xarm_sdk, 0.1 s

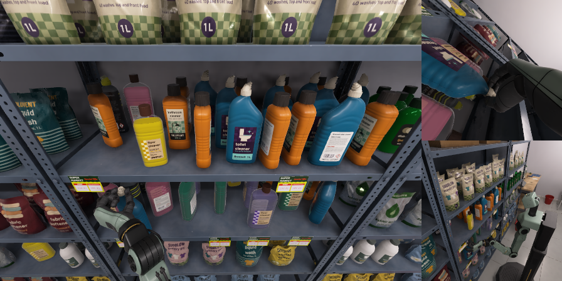R 542 328 1029, 98 18 4, -18 98 0, 20, tips 20 37 148, 31 78 150, 8 74 149, -13 52 68. Base. Head 0 31. Camera 121 1 1512, 85 0 -52, 0 -100 0
arm.set_servo_cartesian([541.8, 327.8, 1028.5, 4.8, 87.8, 15.0])
arm.set_gripper_position(149)
arm.move_thumb(19.6, 36.9, 147.8)
arm.move_index(30.9, 77.8, 149.6)
arm.move_middle(8.2, 74.5, 148.6)
arm.move_ring(-13.5, 52.1, 67.6)
base.move(0.0, 0.0, 0.0)
head.move(0.0, 31.5)

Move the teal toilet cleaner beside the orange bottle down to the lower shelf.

arm.set_servo_cartesian([541.8, 326.9, 1024.4, 2.6, 87.7, 12.8])
arm.set_gripper_position(41)
arm.move_thumb(17.3, 59.1, 140.5)
arm.move_index(29.0, 63.1, 144.7)
arm.move_middle(7.7, 66.5, 145.4)
arm.move_ring(-13.5, 52.2, 67.7)
